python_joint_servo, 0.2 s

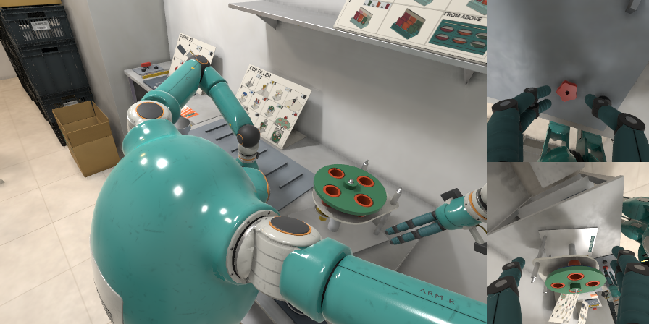R joints 74 103 -62 110 -55 72 42, 396 -341 252, 13 41 -90, -95 32 1, 126, tips 0 -75 146, 12 74 147, -12 74 147. L joints 94 59 -101 134 -101 65 23, 292 150 56, 0 0 -100, 30 -95 0, 50, tips 0 34 146, 12 -33 146, -12 -33 146. Torso joints 487. Base. Camera -195 -372 748, 53 58 -62, 76 -65 4
right.servo_j([1.300, 1.794, -1.080, 1.913, -0.960, 1.248, 0.724])
right.gripper.move(0.126)
right.move_thumb(0.000, -0.075, 0.146)
right.move_index(0.012, 0.074, 0.147)
right.move_middle(-0.012, 0.074, 0.147)
left.servo_j([1.646, 1.037, -1.762, 2.342, -1.765, 1.142, 0.397])
left.gripper.move(0.050)
left.move_thumb(0.000, 0.034, 0.146)
left.move_index(0.012, -0.033, 0.146)
left.move_middle(-0.012, -0.033, 0.146)
torso.move(0.487)
base.move(0.000, 0.000, 0.000)

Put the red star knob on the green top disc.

right.servo_j([1.300, 1.795, -1.080, 1.913, -0.960, 1.248, 0.724])
right.move_index(0.012, 0.073, 0.147)
left.servo_j([1.608, 1.013, -1.779, 2.323, -1.818, 1.130, 0.412])
